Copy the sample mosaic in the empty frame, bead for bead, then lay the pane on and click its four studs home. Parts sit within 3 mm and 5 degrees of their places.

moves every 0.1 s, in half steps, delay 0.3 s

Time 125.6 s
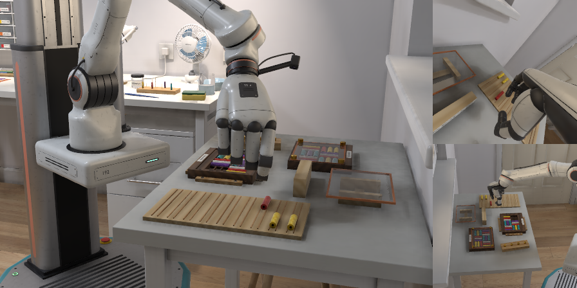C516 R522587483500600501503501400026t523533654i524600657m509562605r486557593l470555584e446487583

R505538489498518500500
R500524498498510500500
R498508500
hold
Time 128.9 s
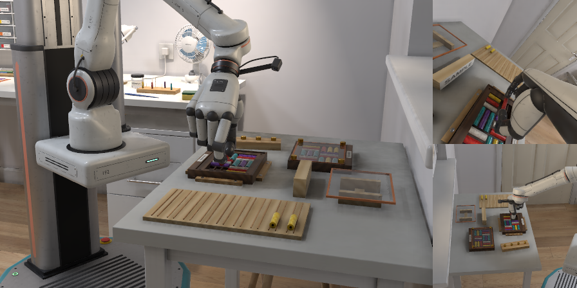C516 R506591522500600500474500404021t524537655i525595657m509564589r486561580l468560572e432478603

R498508502m500499504r500499503l501499503
R498518502m500499504r500499503l501499503
R498516498
R497508494
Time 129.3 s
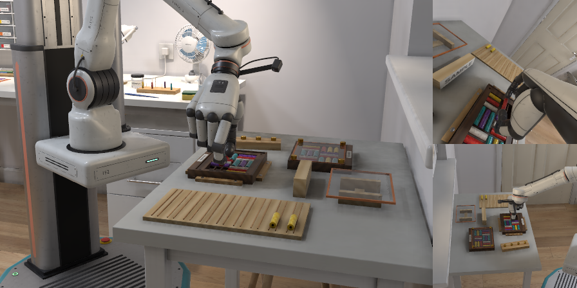C516 R506591522500600500474500404021t524537655i524595657m509563590r486560581l469559573e433478603

R497504496
R498504500
R498504502
hold
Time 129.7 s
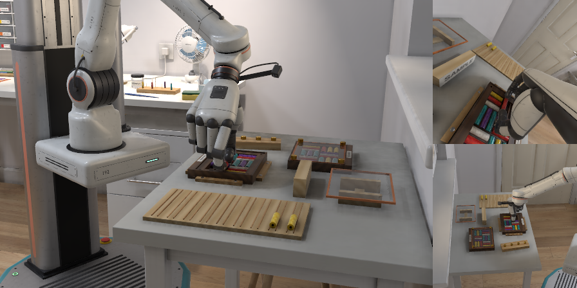C516 R506595522500600500474500404020t524537655i524595657m509562594r486559584l469558576e434478602

Rt500504499
Rt501505499i501496499m500501499r500501499l501500499
Rm500501498r500501498l500501498
R498500500t500502499i500498499m500500499r500500499l500500499
R498500498t500499500i499500500m500499501r500499501l500500501
